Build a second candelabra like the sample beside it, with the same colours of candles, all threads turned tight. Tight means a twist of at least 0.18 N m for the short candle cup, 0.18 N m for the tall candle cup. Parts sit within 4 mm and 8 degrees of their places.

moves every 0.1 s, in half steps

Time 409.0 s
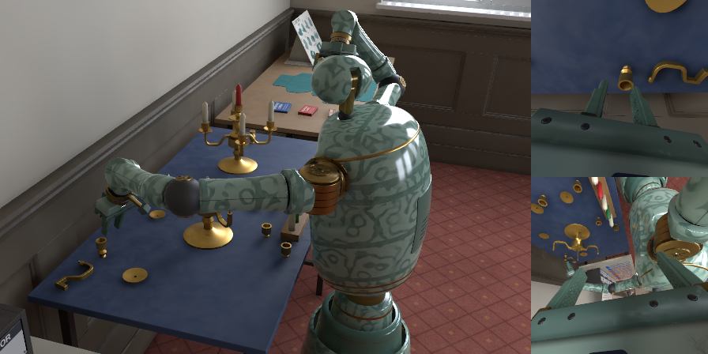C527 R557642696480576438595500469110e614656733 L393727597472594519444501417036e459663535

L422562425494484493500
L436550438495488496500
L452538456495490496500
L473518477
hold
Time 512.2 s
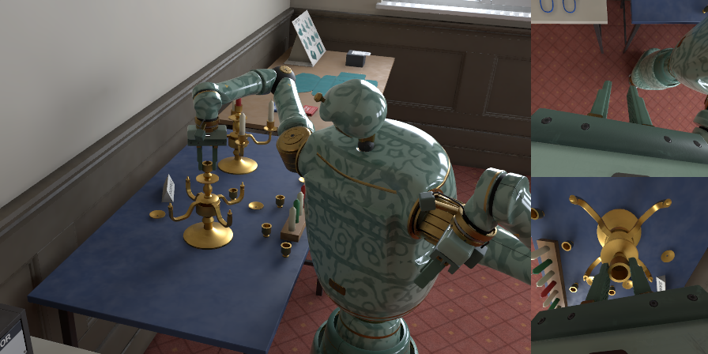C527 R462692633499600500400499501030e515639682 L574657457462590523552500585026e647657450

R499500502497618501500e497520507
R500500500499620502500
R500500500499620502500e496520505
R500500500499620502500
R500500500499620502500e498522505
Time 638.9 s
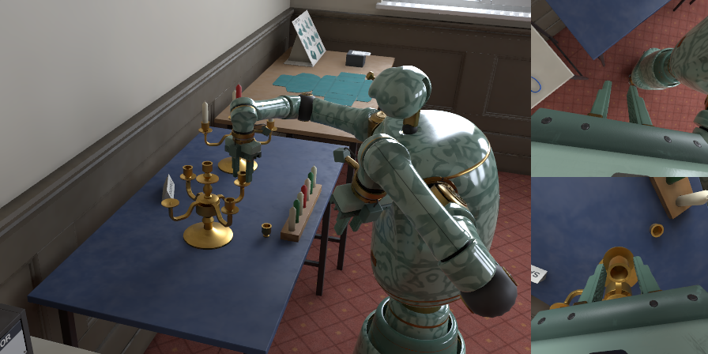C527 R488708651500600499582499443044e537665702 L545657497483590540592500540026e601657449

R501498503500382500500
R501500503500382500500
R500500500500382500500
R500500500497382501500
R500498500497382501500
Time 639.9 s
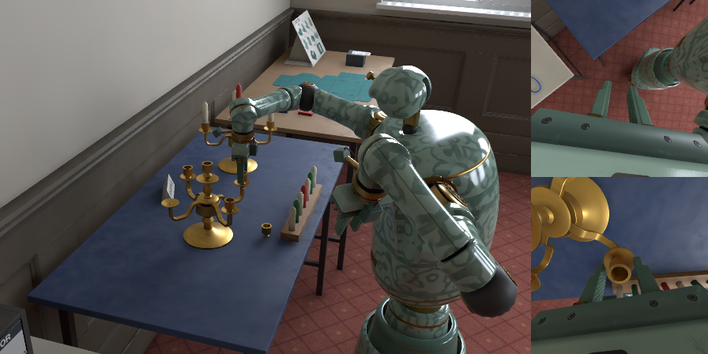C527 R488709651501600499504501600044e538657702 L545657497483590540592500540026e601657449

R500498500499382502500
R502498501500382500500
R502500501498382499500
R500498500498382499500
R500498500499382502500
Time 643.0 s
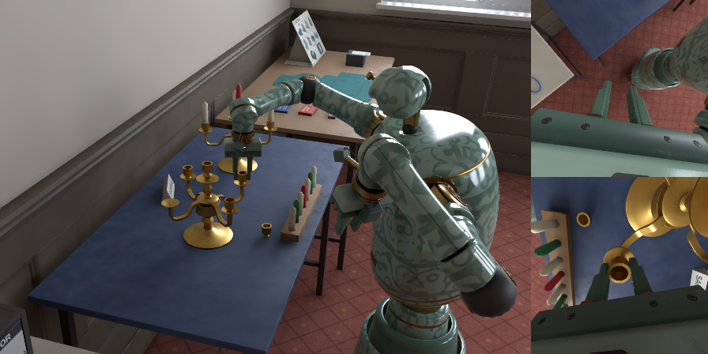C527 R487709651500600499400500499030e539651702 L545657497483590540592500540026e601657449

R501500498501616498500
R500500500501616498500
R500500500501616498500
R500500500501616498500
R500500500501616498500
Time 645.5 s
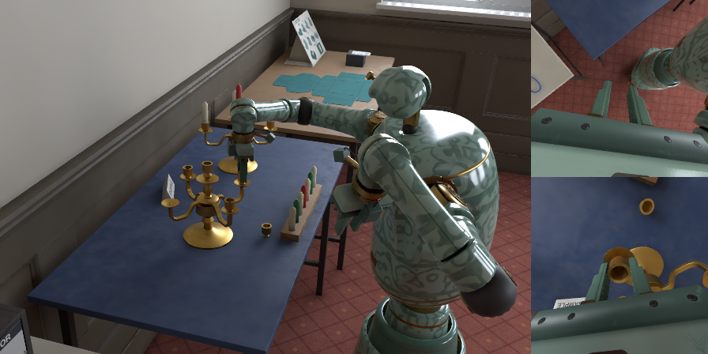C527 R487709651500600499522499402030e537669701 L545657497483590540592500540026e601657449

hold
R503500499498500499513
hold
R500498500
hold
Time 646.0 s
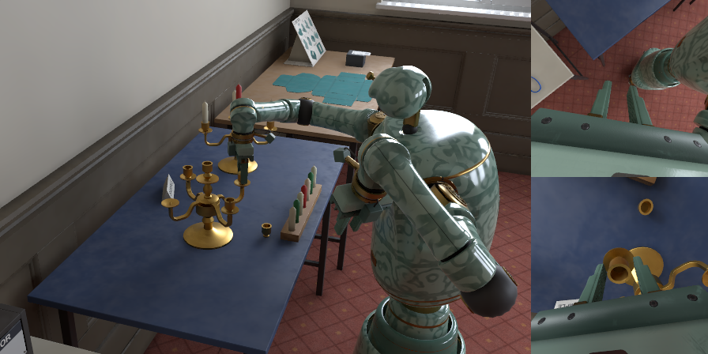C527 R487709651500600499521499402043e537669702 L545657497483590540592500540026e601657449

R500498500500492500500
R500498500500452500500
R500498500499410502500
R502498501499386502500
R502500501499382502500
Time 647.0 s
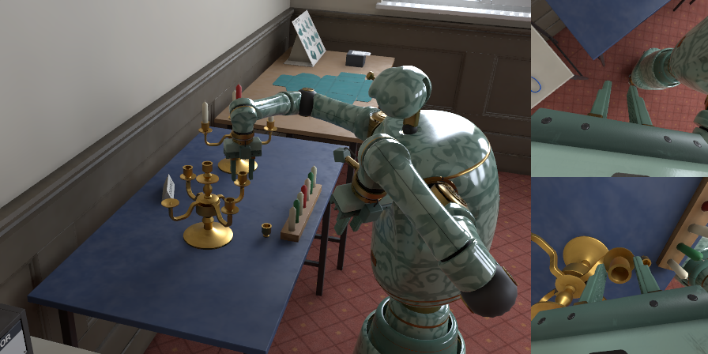C527 R487709651500600499594500535043e538662703 L545657497483590540592500540026e601657449

R500498500500380500500
R502498501500382500500
R502498501497382501500
R502498501497382501500
R499500502499382502500
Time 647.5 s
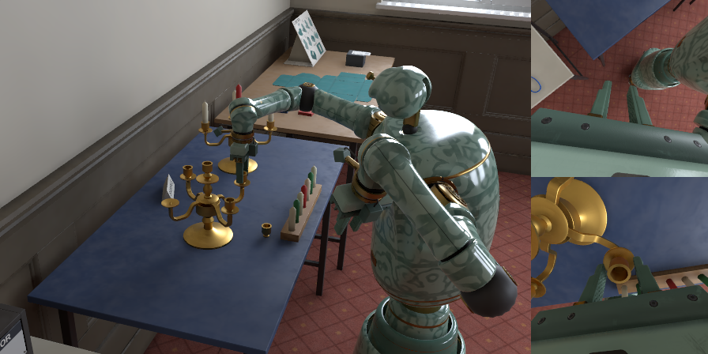C527 R487709651501600499514501599043e538657703 L545657497483590540592500540026e601657449

R500498500499382502500
R500498500500380500500
R502498501500380500500
R502500501500382500500
R502500501497382501500
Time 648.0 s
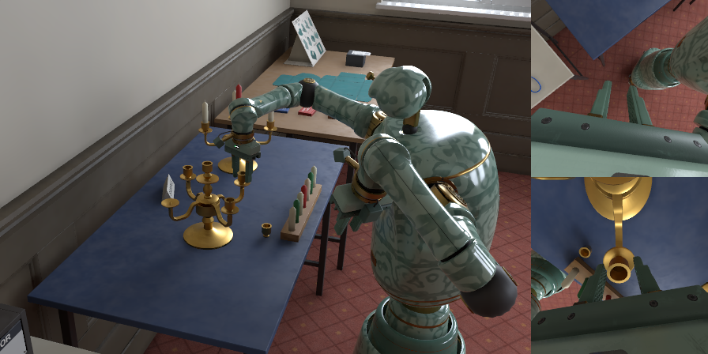C527 R487709651501600499420501560043e538654702 L545657497483590540592500540026e601657449

R500498500497382501500
R500498500500382500500
R500498500500382500500
R500498500498382499500
R502500501497382501500
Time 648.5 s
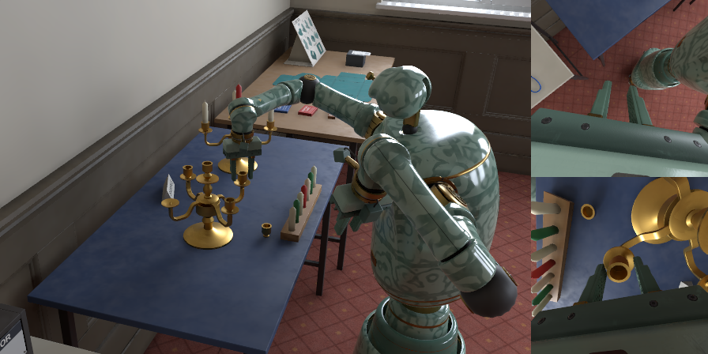C527 R487709651501600499409500459043e539650702 L545657497483590540592500540026e601657449

R502500501499382502500
R502500501500388500500
R500498500500428500500
R500498500500472500500
hold
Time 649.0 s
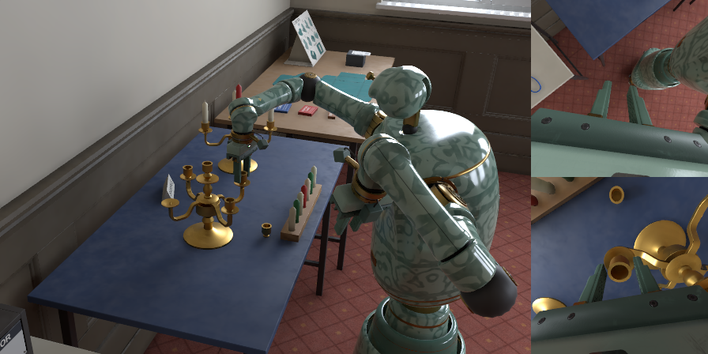C527 R487709652500600499452499412043e539649702 L545657497483590540592500540026e601657449

hold
R501500498500500500460
R501500498500500500460
R502498501500500500461
hold
R502498501500508500500
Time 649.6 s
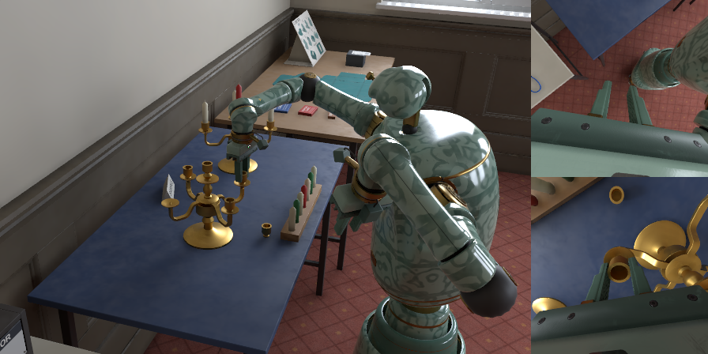C527 R487709651500600499452500412030e539648702 L545657497483590540592500540026e601657449

R502498501500550500500
R502498501500594500500
R503498499500616500500
R503498499500620500500
R501498498500620500500
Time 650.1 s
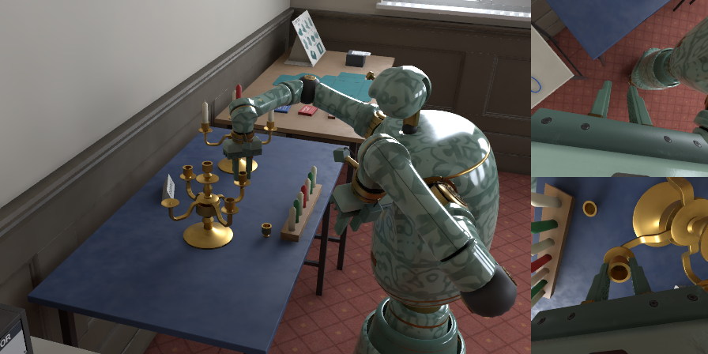C527 R487709651500600499404500471030e539651702 L545657497483590540592500540026e601657449

R501498498501622498500
R501498498501622498500e498506499
R501500498501620498500
R501498498501622498500
R501498498501622498500
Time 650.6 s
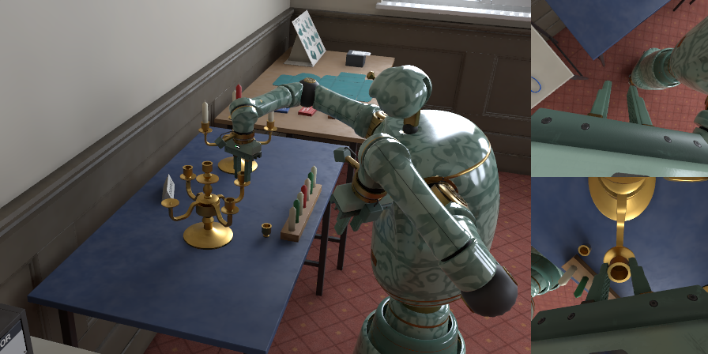C527 R488709651500600499430501571030e539654702 L545657497483590540592500540026e601657449

R501500498501622498500
R501500498501620498500
R501498498501620498500
R499498497499622497500
R501498498499622497500
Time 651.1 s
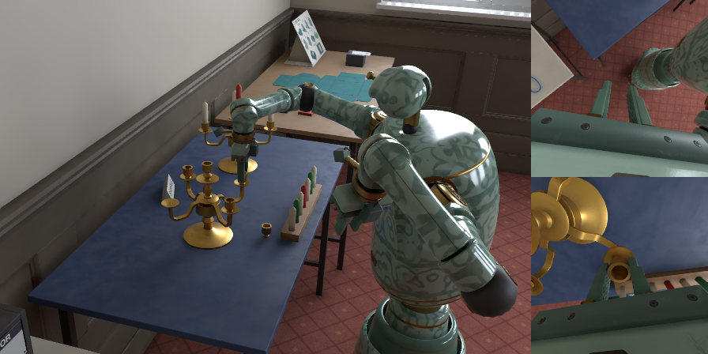C527 R488709651500600499531501595030e538658703 L545657497483590540592500540026e601657449

R501498498500622500500
R501498498500622500500
R501498498498622499500
R501498498498620499500
R501498498499622497500
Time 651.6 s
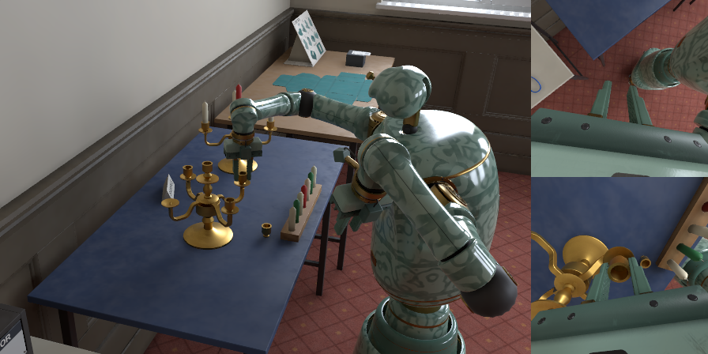C527 R488709651500600499599500516030e538663702 L545657497483590540592500540026e601657449

R501498498501622498500
R502498501501618498500e500512500
R502498501501586498500
R503500499501548498500
R503500499499524497500
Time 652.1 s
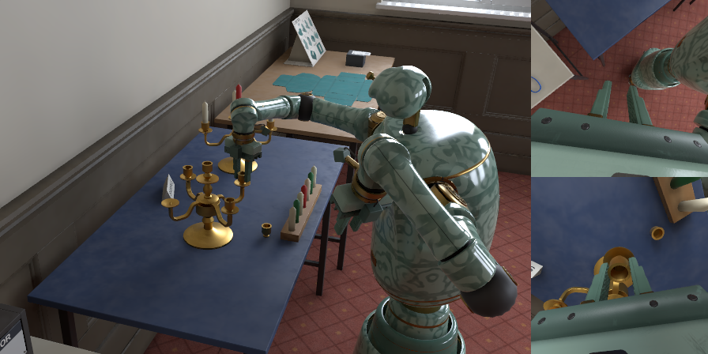C527 R488709651500600499579500439030e537666702 L545657497483590540592500540026e601657449

R502500501499516497500
hold
R502498501500504500500
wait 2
R500498500500500500500
R499498502500498500500
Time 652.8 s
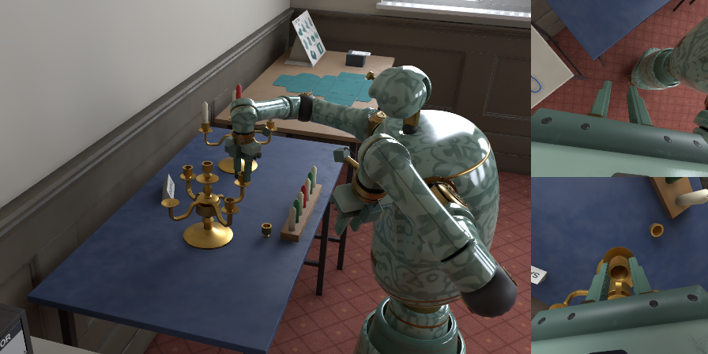C527 R488709651500600499575499434030e537666702 L545657497483590540592500540026e601657449

R499498502500496500500
R498500504
hold
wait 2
R498498504500498500500
hold
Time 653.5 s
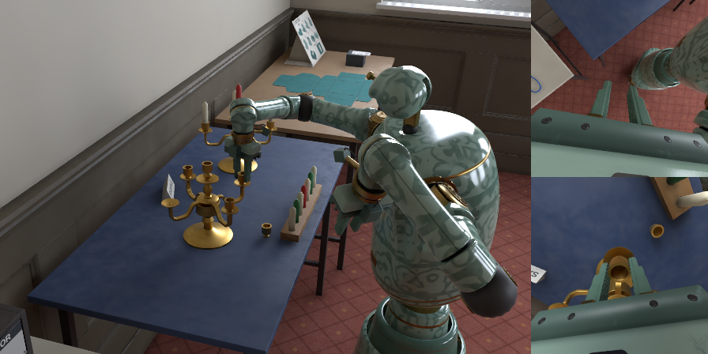C527 R487709651500600499576499436030e537666702 L545657497483590540592500540026e601657449

hold
R498500504
hold
hold
R498498504500500500518
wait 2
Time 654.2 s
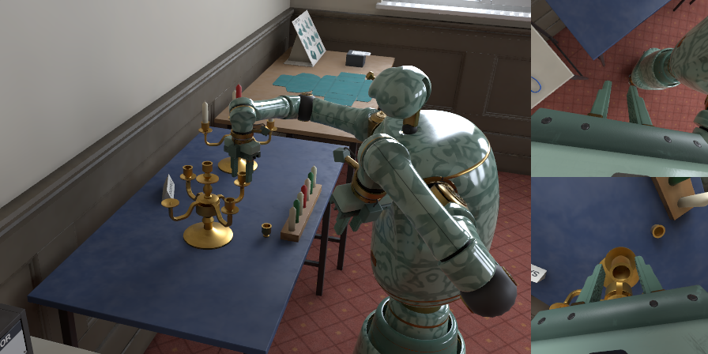C527 R487709652500600499577499436048e537666702 L545657497483590540592500540026e601657449

hold
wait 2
R500470500
R507442499500498500506
R538438499506494496500
R574458496515490491500
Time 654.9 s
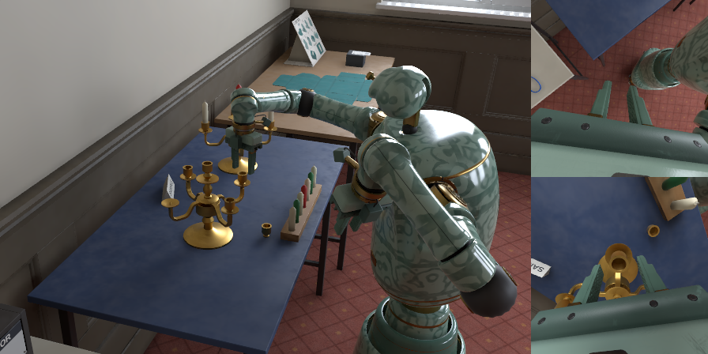C527 R490700651501600500578499437054e537661702 L545657497483590540592500540026e601657449

R596488477518486489500
R600516453517484488500
R586546431513482491500
R564568421507482494500
R538590425499480497500
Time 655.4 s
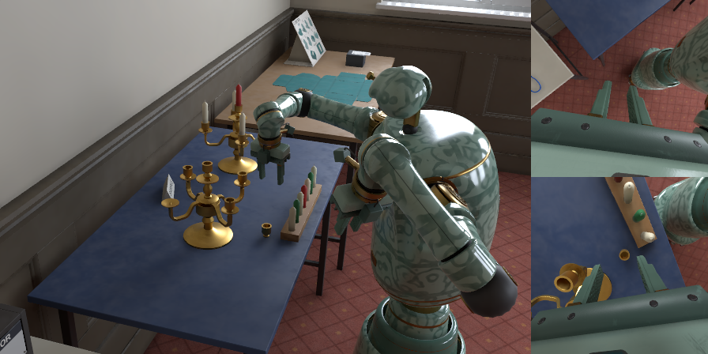C527 R511706639507599514586501449054e533662697 L545657497483590540592500540026e601657449

R520604437493480501500
R497612468486482507500
R479610497481484509500
R472588523481486507500
R475558531484490506500
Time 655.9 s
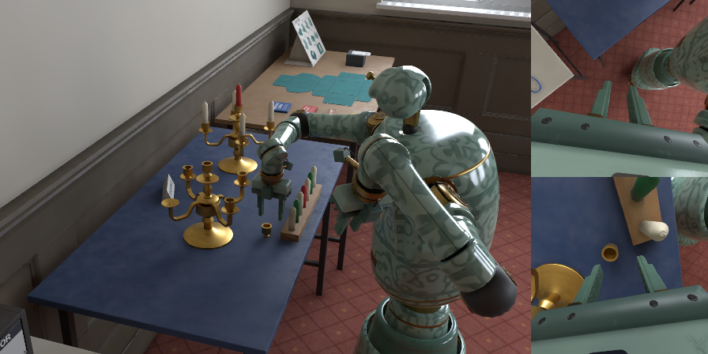C527 R510732633502600504593500463054e535680697 L545657497483590540592500540026e601657449

R486530522
hold
hold
hold
R498526499497500501500
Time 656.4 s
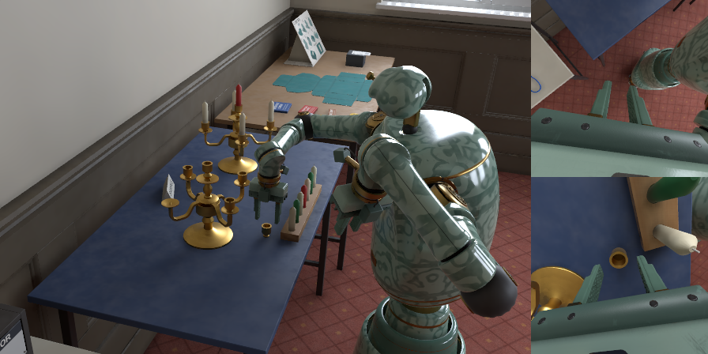C527 R508736635500600500593500464054e539682700 L545657497483590540592500540026e601657449

R496550498
R499552497
R501534498
R503518499
hold
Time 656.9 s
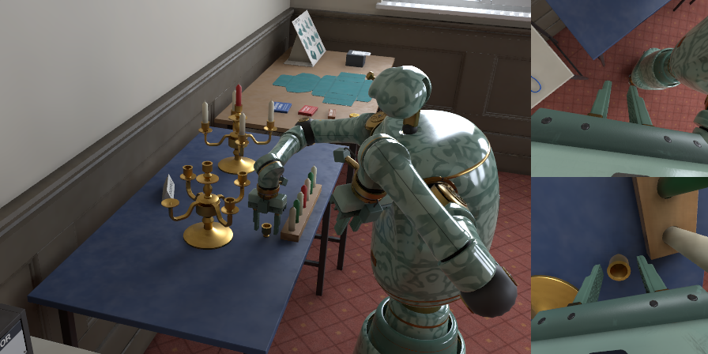C527 R507746635500600499593500464054e540687700 L545657497483590540592500540026e601657449

hold
R500498500500500500460
R500498500500500500460
R500498500500500500460
hold
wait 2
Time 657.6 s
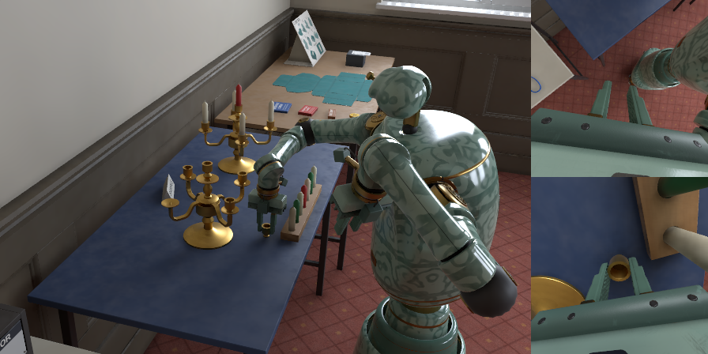C527 R507746635500600499593500464030e540687699 L545657497483590540592500540026e601657449

R500476500
R500450500
R500428500
R498416499500494500500
R486404492507472499500
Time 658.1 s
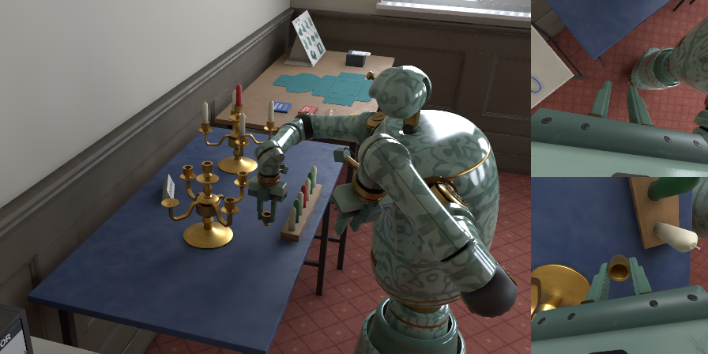C527 R507733635499600499594500466030e538681700 L545657497483590540592500540026e601657449

R474396484512450497500
R462394478515436496500
R454398479514432498500
R450404484513434501500
R446410489509434504500
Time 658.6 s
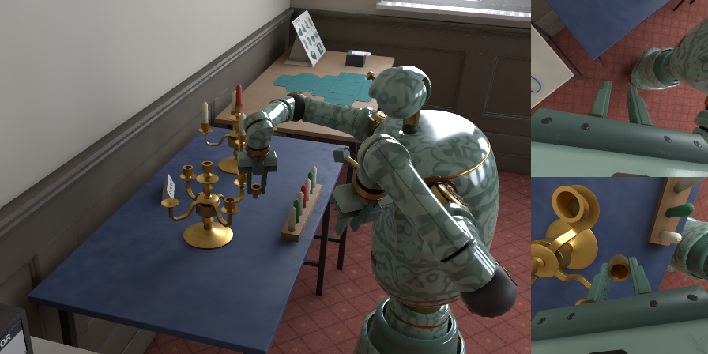C527 R497707630499599510598499518030e528659690 L545657497483590540592500540026e601657449

R441418491507432503500
R440428493505432502500
R444442497503438503500
R454456499501448503500
R473474501501470503500
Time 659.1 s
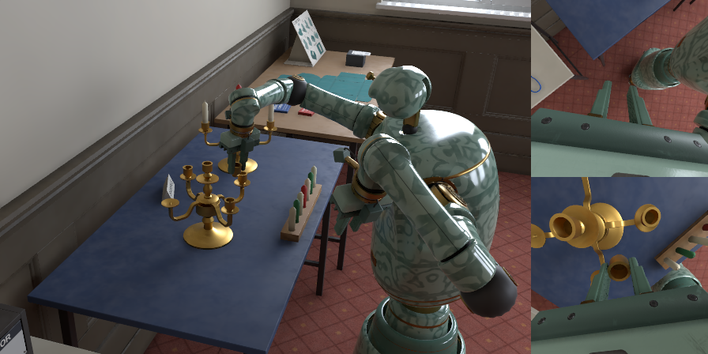C527 R482690629490599511573500568030e526645683 L545657497483590540592500540026e601657449

R491490500500488500500
R500498500500498500500
hold
B500500501
R502500501 B503500507
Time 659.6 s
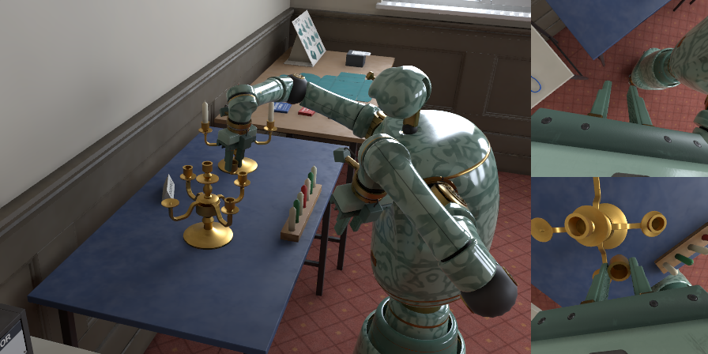C527 R481688629489599510570500572030e526644682 L546657497482590540592500540026e601657449

B509501518
B515502530
B519502538
B520502540
B518502537
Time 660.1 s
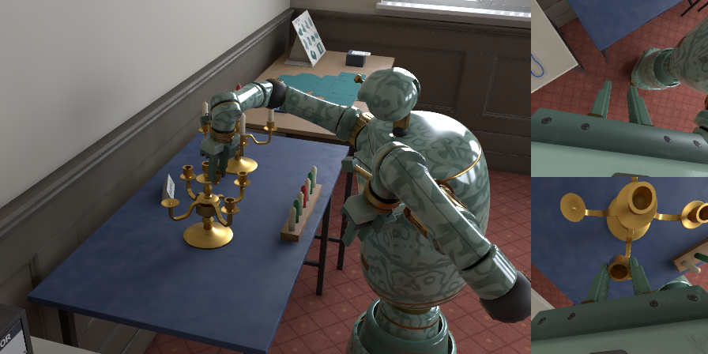C527 R469689610488599509561500579030e510644670 L548657487478590538586500550026e609657446

B514502529
B508501517
hold
hold
hold
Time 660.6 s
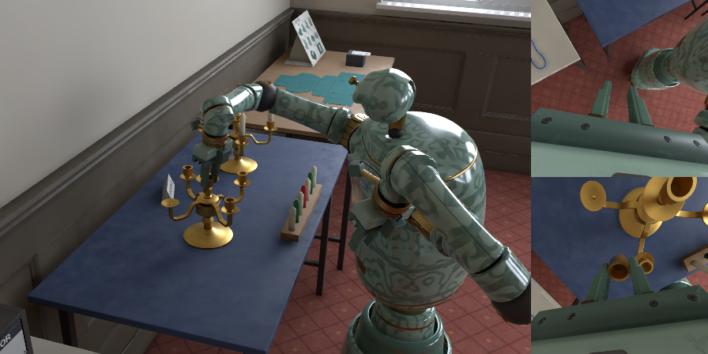C527 R466689603488599509557500582030e501644663 L550657483476590537584500554026e613657445

hold
hold
R480486500500476500500
R460476502500452500500
R448476503498440499500
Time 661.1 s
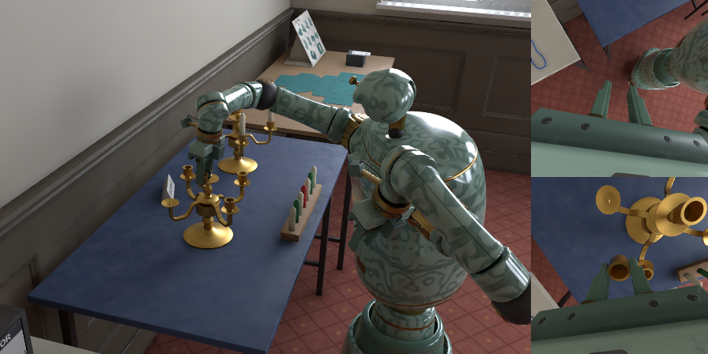C527 R460686603487599506538500592030e502643662 L550657483476590537584500554026e613657445

R447486507499438497500
R448498514500436496500
R452508520499436493500
R457520527499436493500
R460532530501438492500
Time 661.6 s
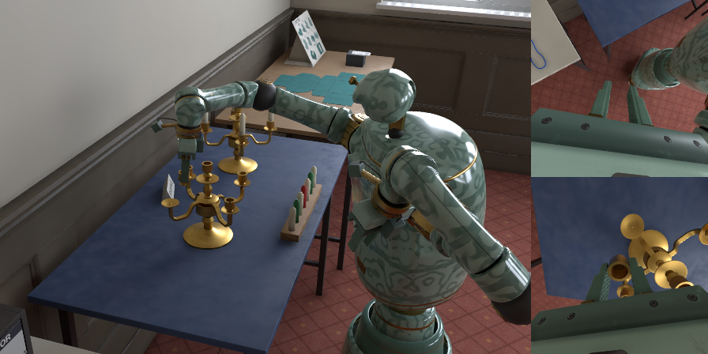C527 R447688608491600498482500598030e501643661 L550657483476590537584500554026e613657445

R466544537502438490500
R470552541504440491500
R477552540503450493500
R483542532503462493500
R491524520504478495500
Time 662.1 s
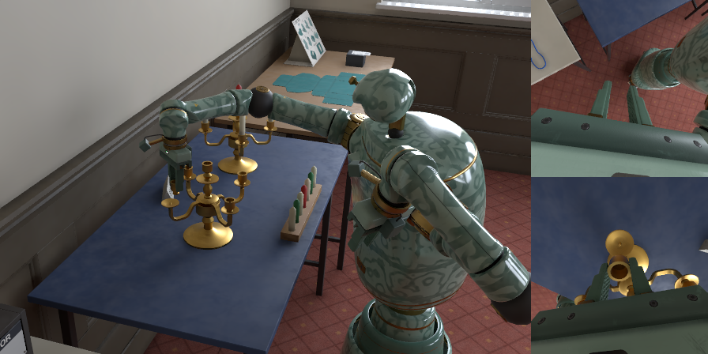C527 R441701617500600499442501581030e500648660 L550657483476590537584500554026e613657445

hold
R502498501
hold
R500500500
R490514493
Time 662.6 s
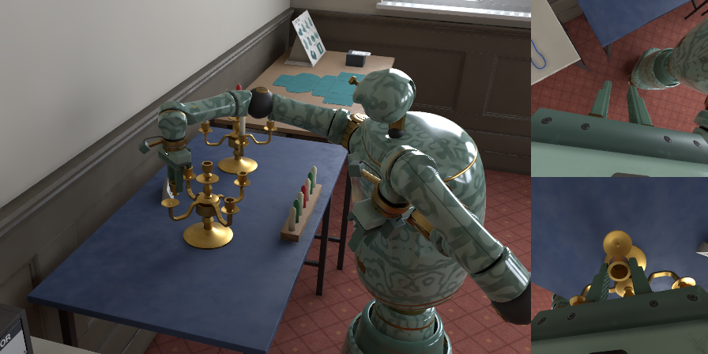C527 R440701618500600500441500580030e499648659 L550657483476590537584500554026e613657445

R482526485
R482526487
R490518493
R498512499
R501510498
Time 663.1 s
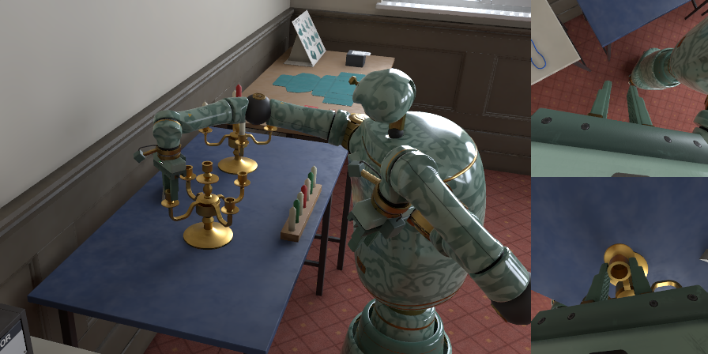C527 R437707615500600500441500581030e498652654 L550657483476590537584500554026e613657445

hold
hold
hold
R503502499
R503502499498506499500
R503504499500546500500
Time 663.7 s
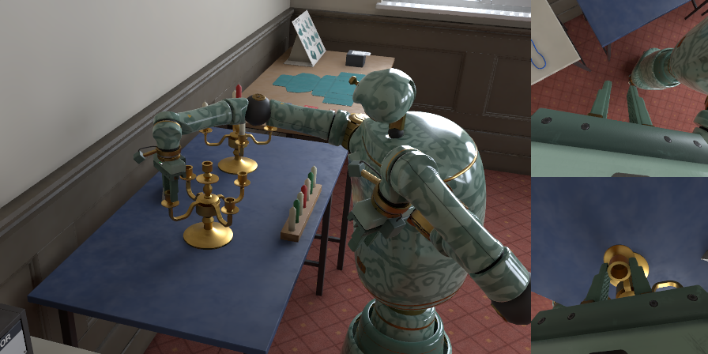C527 R437708615500600500445500583030e498652654 L550657483476590537584500554026e613657445

R503504499500590500500
R503504499500614500500
R501504498500620500500
R501504498502620501500
R501504498502618501500
